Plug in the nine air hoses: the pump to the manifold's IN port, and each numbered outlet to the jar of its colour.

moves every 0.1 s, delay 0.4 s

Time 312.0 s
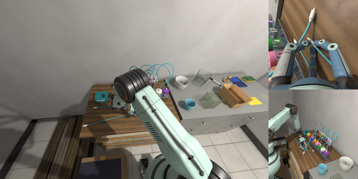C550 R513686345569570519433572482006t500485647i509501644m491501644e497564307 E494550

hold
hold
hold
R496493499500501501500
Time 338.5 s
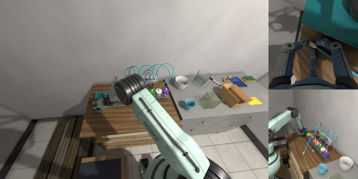C550 R414686354428569512568573489023t500479647i517507646m483507646e495572310 E494550

Ri480491490m518492491
Ri486497493m513497494
Rt500502499i488500494m513501495
Rt500503499
Rt500504498
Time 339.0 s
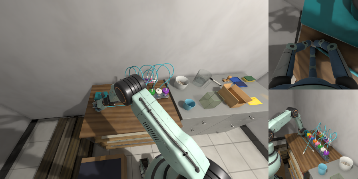C550 R414687354428569512568573489009t500485647i510501645m489501645e495573310 E494550

hold
hold
hold
Rt500494501i506507502m495507501
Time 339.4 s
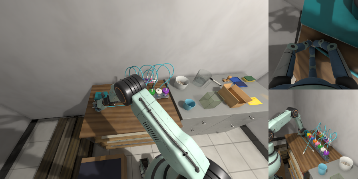C550 R414686354428569512568573489008t500487646i511503645m489503646e495573310 E494550

Rt500492501i506508502m494508501
Ri507509502m494509502
Rt500499500m495507502
Ri505507502m495507502
Ri505507502
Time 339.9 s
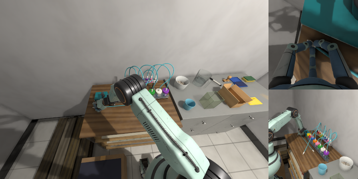C550 R414686354428568512568573489014t500483646i513505646m487506645e495572310 E494550

hold
R501502500i505507503m496507503
Ri504507503m496507503
R502502500i504507503
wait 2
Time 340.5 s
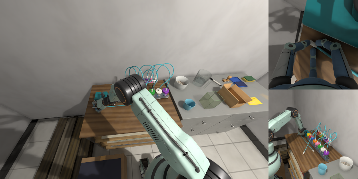C550 R414686354428568512567573489020t500482647i516508646m485508646e495572310 E494550

Ri503506502m497506502
hold
Ri502506502m498506502
Rt500504500i482490492m518490492
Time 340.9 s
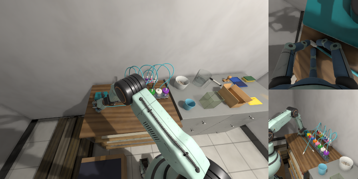C550 R414685354428568512567573489021t500482647i516509647m484509647e495572310 E494550

Ri480489490m520489490
Ri483490491m517490491
Ri488496494m513496494
Rt500502500i488499495m512499495
Rt500504500i488500495
Rt500505499
Ri488499494
